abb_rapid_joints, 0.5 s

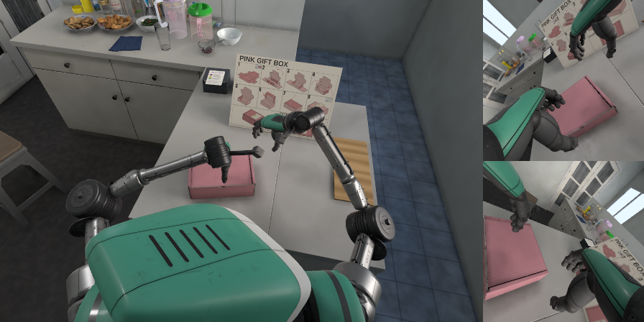R joints 85 38 -44 86 76 -75 -9, 655 -140 966, 11 10 -99, 70 69 15, 65, tips 15 7 124, 21 87 125, 4 87 125, -12 87 121, -27 90 109. L joints 105 24 -71 106 57 -101 74, 540 2 966, 1 1 -100, -100 -4 -1, 71, tips 15 -4 124, 21 -90 125, 4 -89 126, -13 -89 122, -28 -92 108. Torso joints 145. Base. Camera -25 -18 1672, 64 -4 -76, -4 -100 2
T_ROB_R: MoveAbsJ [85.0,38.3,-44.1,85.5,75.8,-75.2,-8.6], vmax, fine, tool0;
T_ROB_R: g_MoveTo 64.8;
T_ROB_R: Set_thumb [14.5,7.0,124.0];
T_ROB_R: Set_index [21.0,87.0,125.1];
T_ROB_R: Set_middle [4.1,86.6,125.4];
T_ROB_R: Set_ring [-12.4,87.3,121.4];
T_ROB_R: Set_little [-27.2,89.5,109.1];
T_ROB_L: MoveAbsJ [104.6,24.3,-71.4,105.8,56.7,-101.0,74.4], vmax, fine, tool0;
T_ROB_L: g_MoveTo 70.5;
T_ROB_L: Set_thumb [15.1,-4.0,124.5];
T_ROB_L: Set_index [20.9,-89.7,125.5];
T_ROB_L: Set_middle [4.2,-89.3,125.8];
T_ROB_L: Set_ring [-12.7,-89.3,122.0];
T_ROB_L: Set_little [-27.8,-91.9,108.3];
Set_torso [144.8];
Set_base [0.0,0.0,0.0];

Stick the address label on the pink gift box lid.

T_ROB_R: MoveAbsJ [82.2,36.5,-41.0,85.3,73.4,-76.8,-9.4], vmax, fine, tool0;
T_ROB_R: Set_thumb [14.7,6.9,124.0];
T_ROB_R: Set_index [21.0,87.2,125.1];
T_ROB_R: Set_middle [4.1,86.8,125.4];
T_ROB_R: Set_ring [-12.4,86.9,121.4];
T_ROB_R: Set_little [-27.1,89.0,109.2];
T_ROB_L: MoveAbsJ [99.5,22.7,-67.4,105.0,53.0,-103.5,72.0], vmax, fine, tool0;
T_ROB_L: g_MoveTo 70.4;
T_ROB_L: Set_thumb [15.1,-3.8,124.4];
T_ROB_L: Set_index [21.3,-89.7,125.5];
T_ROB_L: Set_middle [4.2,-89.4,125.7];
T_ROB_L: Set_ring [-12.7,-89.5,122.0];
T_ROB_L: Set_little [-27.8,-92.0,108.4];
Set_torso [158.5];
Set_base [0.1,-0.1,0.0];
